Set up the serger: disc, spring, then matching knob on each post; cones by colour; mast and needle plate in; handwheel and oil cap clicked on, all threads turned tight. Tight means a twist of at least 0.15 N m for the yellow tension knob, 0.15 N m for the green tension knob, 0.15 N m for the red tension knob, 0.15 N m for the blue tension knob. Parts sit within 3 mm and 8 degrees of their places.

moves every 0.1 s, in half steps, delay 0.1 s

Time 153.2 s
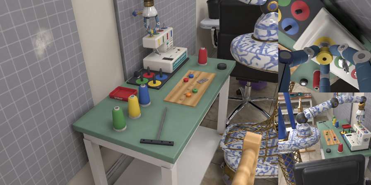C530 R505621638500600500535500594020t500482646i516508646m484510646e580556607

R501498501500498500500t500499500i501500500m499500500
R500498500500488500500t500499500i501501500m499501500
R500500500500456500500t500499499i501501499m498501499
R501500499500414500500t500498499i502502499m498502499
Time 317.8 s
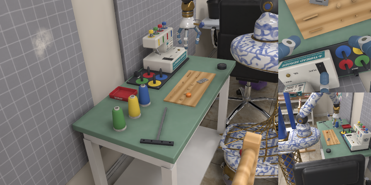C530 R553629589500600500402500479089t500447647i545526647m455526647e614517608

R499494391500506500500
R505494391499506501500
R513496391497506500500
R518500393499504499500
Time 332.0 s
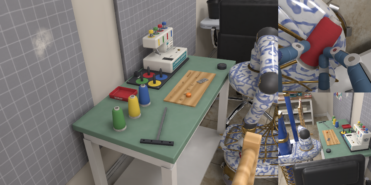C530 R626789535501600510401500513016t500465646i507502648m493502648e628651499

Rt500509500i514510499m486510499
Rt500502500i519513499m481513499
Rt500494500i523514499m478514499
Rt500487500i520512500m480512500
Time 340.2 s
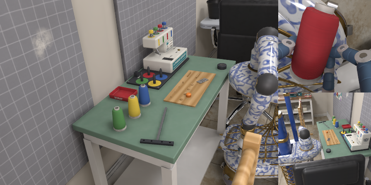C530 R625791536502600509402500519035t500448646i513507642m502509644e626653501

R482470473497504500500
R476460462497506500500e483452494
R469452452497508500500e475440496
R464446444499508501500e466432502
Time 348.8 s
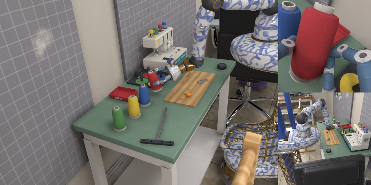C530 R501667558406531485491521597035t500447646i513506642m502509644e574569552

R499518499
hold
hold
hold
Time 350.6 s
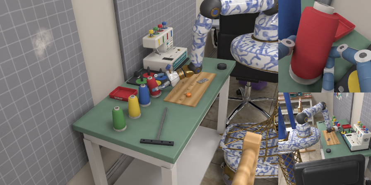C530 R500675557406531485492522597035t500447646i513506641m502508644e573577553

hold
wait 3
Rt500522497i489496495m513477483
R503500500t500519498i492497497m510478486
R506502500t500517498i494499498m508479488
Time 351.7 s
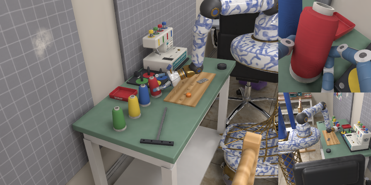C530 R502675557406531485492522597035t500446647i514506642m502508644e573576553

R507504499
R507504499i498501500m504484493
R506502500t501513499
R504502502m504489495
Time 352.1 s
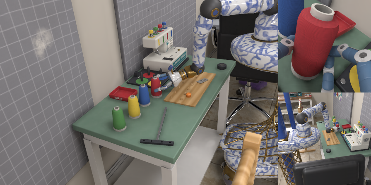C530 R503676557406531485492521597036t500446647i514506643m502508644e573577553

Ri498501499
hold
hold
R500500503502500496500t500511500i500502501m501492498
R500498503505502490500t500504500i514510504m482503504
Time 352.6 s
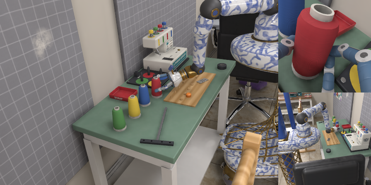C530 R503676557406531485491521597037t500446646i515507643m502509644e573577553

R500496503506502486500t500496500i530519505m458517505
R500496503506502483500t500493500i535521502m448522502
R500496503506502480500t500493500m452520497
R504502504506502478500m457519494
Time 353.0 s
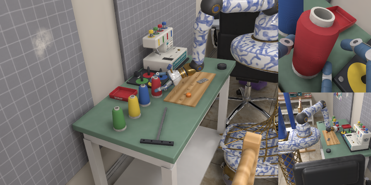C530 R503675558409539487494519598072t500443647i540523648m478518648e574572553

R507506504508502476500m457519492
R507508504508502476500m456518491
R506510503506502475500m456518490e510468496
R506510503507500472500m457517489e510468499
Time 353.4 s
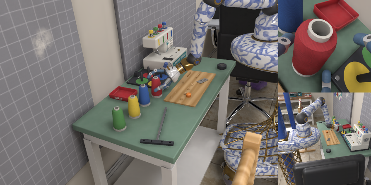C530 R503674558416553491497513599097t500439647i552530646m461527646e576562552

R506506503507500472500m456517489
R506504503508500471500m456516488
R504504502507498469500t500501500m459514489
R503502500507498469500m462513489
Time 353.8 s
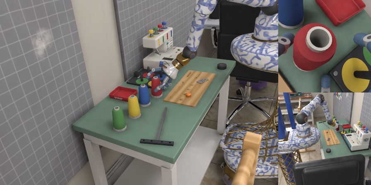C530 R504673558428569494499508600105t500439647i553530646m449532643e579555552

R501500499505498470500m466510490
R502498496505498470500m472508492
R499496493505496470500m482504495
R497490491504494472500m495499499
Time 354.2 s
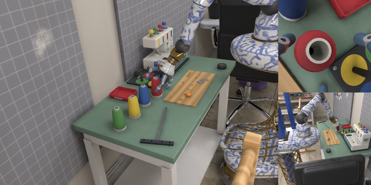C530 R505672558444583497499502600123t500439647i553530646m422541639e580549557

R496484490504494472500m522492509
R496484490504494472500m529490510
R495488489502494473500m526491507
R495488489504494475500m515495503
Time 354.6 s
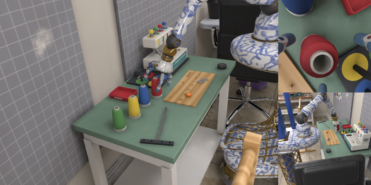C530 R505670556463593499494499600116t500439647i553530646m432536644e578548565

R496488490504494475500
R496490490502494476500
R496490490501494477500
R496492490502494479500m501499500
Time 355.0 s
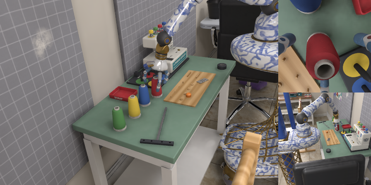C530 R504667554480598500490498599106t500440647i553530646m446531647e576552569

R496494490502494482500
R496496493501494483500
R497496497499496484500
R499498499499496487500
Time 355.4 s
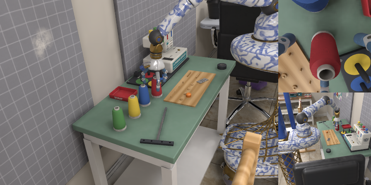C530 R504666552494600500485499599105t500440647i553530646m447530646e574559569

R500500497502498493500
hold
hold
hold
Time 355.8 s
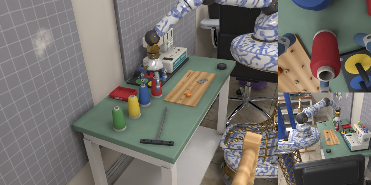C530 R504666552500600500484500599105t500440647i553530646m447530646e572563568

R501498504t500504500i495497500m505497500
R504496507
R507496507t500504500i495497500m505497500
R505498506i495497500m505497500
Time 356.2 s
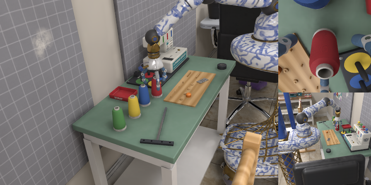C530 R504665553500600500484500599097t500443647i549528646m451528646e573562569

R501498504t500502500i495497500m505497500
Rt500502500i495497500m505497500
Rt500503500i495498500m505497500
Rt500503500i495498500m505498500
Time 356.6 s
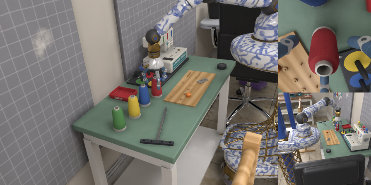C530 R505665553500600500484500599087t500445647i543525646m457525646e573561569

Rt500504500i495498500m504498500
Rt500505500i496497500m504498500
Rt500505500i496497500m504497500
Rt500505500i496497500m504497500
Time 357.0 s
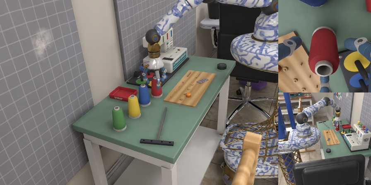C530 R505665553500600500484500599074t500451647i538522646m462522646e573561569

Rt500505500i496498500m504497500
Rt500505500i496498500m504498500
R501498499t500505500i496498500m504498500
Rt500505500i496498500m504498500
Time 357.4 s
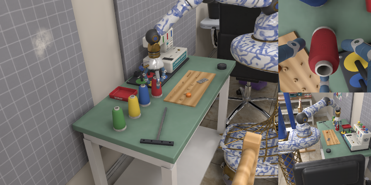C530 R505665553500600500484500599065t500457647i534519646m466519647e573561569

Rt500505500i496498500m504498500
Rt500505500i496498500m504498500
Rt500505500i496498500m504498500
Rt500505500i496498500m504498500
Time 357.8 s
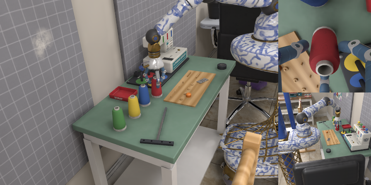C530 R505665553500600500484500599054t500463647i529517646m471517647e573561569

Rt500505500i496498500m504498500
Rt500505500i496498500m504497500
Rt500505500i496497500m504497500
Rt500501500i501500500m504497500
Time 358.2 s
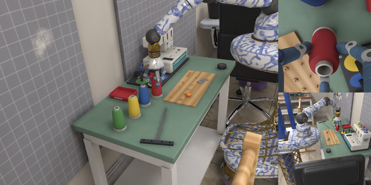C530 R505665553500600500484500599044t500469647i525515647m475514647e573561569

Rt500504499i496497499m504498499
Rt500511497i487492495m512493495
R500496500t500517493i479488490m519489490
R500482500t500518493i478487489m521488489
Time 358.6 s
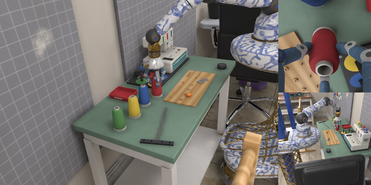C530 R505665553500600500484500599041t500470647i524514646m477514646e573561569

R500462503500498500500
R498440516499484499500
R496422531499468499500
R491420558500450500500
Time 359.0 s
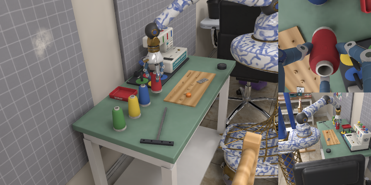C530 R504656555500600500477500597040t500471646i524514646m477514646e574557571

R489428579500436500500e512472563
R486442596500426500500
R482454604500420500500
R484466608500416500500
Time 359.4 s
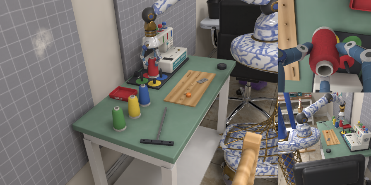C530 R502642572500600500435500576040t500471646i524514646m477514646e577550582

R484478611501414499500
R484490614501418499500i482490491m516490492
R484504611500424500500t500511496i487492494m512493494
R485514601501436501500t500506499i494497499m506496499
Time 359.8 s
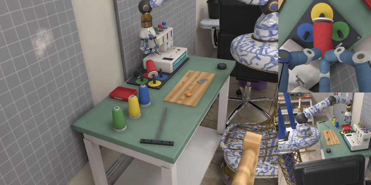C530 R499637595500600500403500526002t500487640i506503638m494503638e577554595

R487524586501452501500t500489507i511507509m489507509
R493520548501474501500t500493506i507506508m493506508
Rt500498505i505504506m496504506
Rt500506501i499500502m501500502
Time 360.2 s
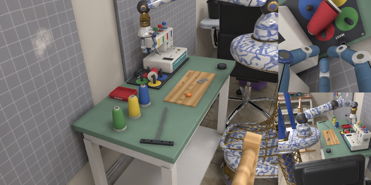C530 R497641610500600499400500497016t500482646i513508646m487507646e576563602

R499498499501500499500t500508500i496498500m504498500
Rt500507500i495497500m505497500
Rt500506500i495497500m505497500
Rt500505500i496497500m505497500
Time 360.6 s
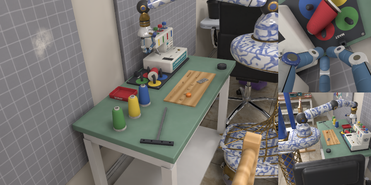C530 R497641610500600500400500497005t500490647i509506647m491506647e576564601

R500500500500502500500t500495500i503502500m496502500
R499500496500510500500t500488499i509505499m491505499
R500500492500520500500t500484499i513508499m486508499
R500500489500528500500t500482500i516509500m484509500
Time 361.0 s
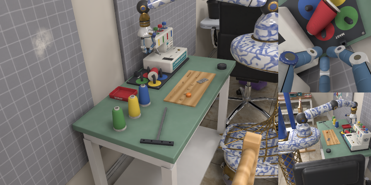C530 R496641609500600500400500502014t500484646i513507646m488507646e576564601

R500500486500532500500t500482500i517509500m483509500
R499500487500534500500t500482500i517509500m483509500
R499500487500534500500t500483500i516510500m484510500
R499502487499534501500t500483500i516510500m484510500
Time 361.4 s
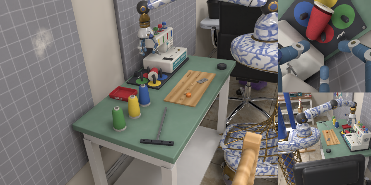C530 R496641607501600500403500525059t500461647i532518646m468518647e576563599

R499504487499534501500t500483500i516510500m484510500
R500504492500536500500t500482500i516509500m484509500
R500506492500534500500t500482500i516509500m484509500
R499506490500534500500t500486500i513507500m487507500
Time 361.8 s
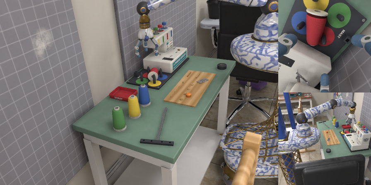C530 R496642604500600500413500548104t500439647i552530647m448530647e575562598

R499506490500534500500
R499506490500534500500
R500506492500534500500
R502506493500534500500
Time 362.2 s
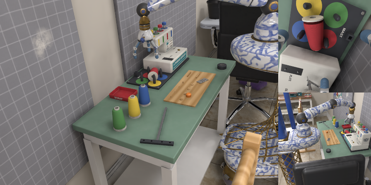C530 R496644602500600500427500568127t500428647i562535647m438535647e575562596

R500508492500534500500
R499508493500534500500
R500510494500534500500
R500510494497534500500
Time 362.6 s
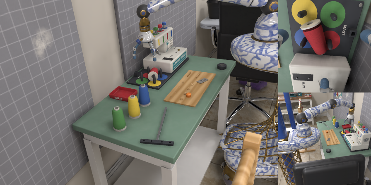C530 R496645601500600500447500585127t500428647i562536647m438536647e574563594

R500508494497534500500
R499510496499534499500
R500510494499534499500
R500510497499534499500
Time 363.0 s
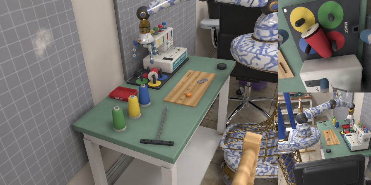C530 R496648599501600499469501595127t500428647i562536647m438536647e574564593

R500510497497534500500
R502512496497534500500
R502514496499534499500
R500512497499534499500
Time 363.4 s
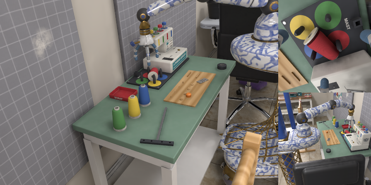C530 R496650599501600497494503600127t500428647i562536647m438536647e573565593

R499512499497534500500
R501512499497534500500
R501512499499534499500
R499514499499532499500
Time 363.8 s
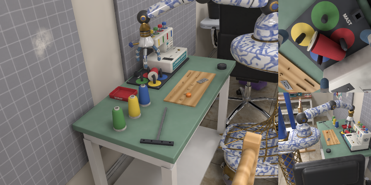C530 R496653598501600496519504598127t500428647i562536647m438536647e573567592

R499514499497534500500
R500514500497534500500
R501514499499534499500
R501516499499532499500
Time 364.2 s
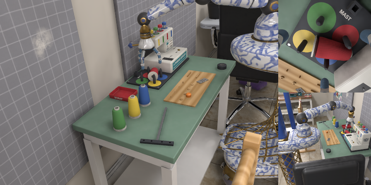C530 R496656598500600494543506590127t500428647i562536647m438536647e573568592

R500514500500532500500
R500510500499528501500
R500506500499520501500
R500504500
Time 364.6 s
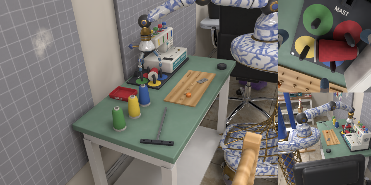C530 R496659598499600493561506579127t500428647i562536647m438536647e572569592

hold
hold
hold
R500510503
R498520504499498499500
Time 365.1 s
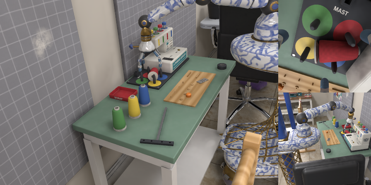C530 R496659598498600493563506578127t500428647i562536647m438536647e572569592

R497528503
R500532500500498500500
R500532497
R500532497
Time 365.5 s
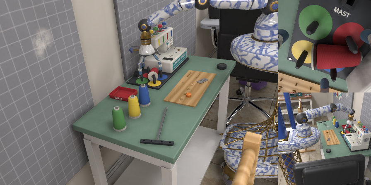C530 R496665598499600493562506578127t500428647i562536647m438536647e572574592

R499532499
R499532499
R501526499
R501520499
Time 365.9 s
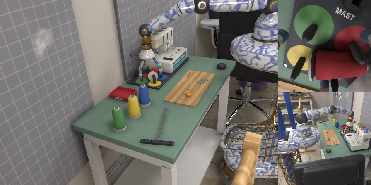C530 R495672597499600493562506578127t500428647i562536647m438536647e571580591

R500512500
hold
hold
hold
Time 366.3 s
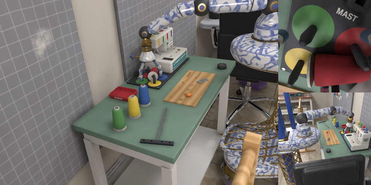C530 R495674597499600493562506578127t500428647i562536647m438536647e571582591

Rt500506500i496498500m503498500
hold
Ri496498500m503498500
Rt500502500i496498500m504498500
Ri496498500
Rt500502500i496498500m504498500
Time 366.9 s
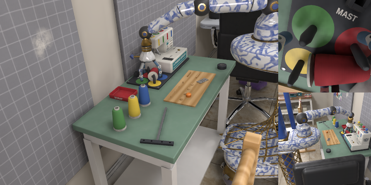C530 R495674597499600493562506578115t500434647i556533647m443533647e571582591

Rt500502500i496498500m504498500
Rt500503500i496498500
Rt500503500i496497500m504498500
Rt500503500i496497500m504498500
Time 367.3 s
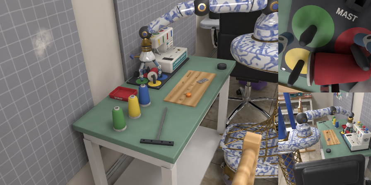C530 R495674597499600493562506578107t500437647i552530647m447531647e571582591

Rt500503500i496497500m504498500
Rt500503500i496498500m504498500
Rt500504500i496498500m504498500
Rt500504500i496498500m504498500
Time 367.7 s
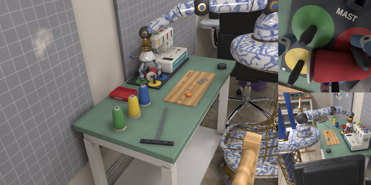C530 R495674597499600493562506578097t500441647i547527647m451528647e571582591

Rt500504500i496498500m504497500
Rt500504500i496498500m504497500
Rt500503500i496498500m499500500
Rt500503500i496497500m499501500
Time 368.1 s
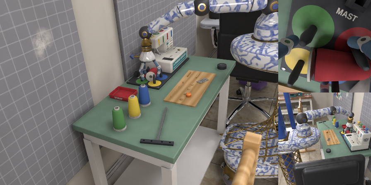C530 R495674597499600493562506578088t500446647i543525647m454526647e571582591

Rt500504500i496497500
Rt500505500i496497500
Rt500505500i496498500
Rt500505500i495498500
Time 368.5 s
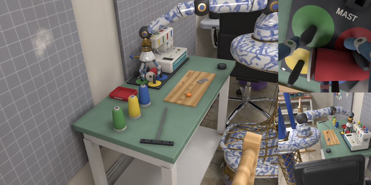C530 R495674597499600493562506578082t500451647i538522647m454527647e571582591

Rt500505500i495498500
Rt500505500i495497500
Rt500505500i496497500
Rt500505500i496497500
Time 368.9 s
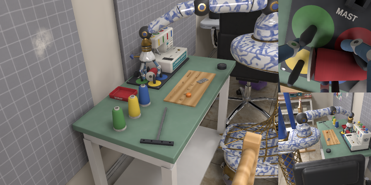C530 R495674597499600493562506578074t500457647i533519647m453527647e571582591

Rt500505500i495497500
Rt500505500i495498500
Rt500505500i495498500
Rt500506500i495497500
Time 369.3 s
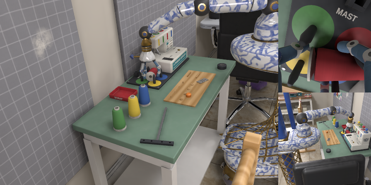C530 R495674597499600493562506578066t500463647i528516647m453527647e571582591

Rt500506500i496497500
Rt500506500i496497500
Rt500500499i495497500
Rt500498500i495497500
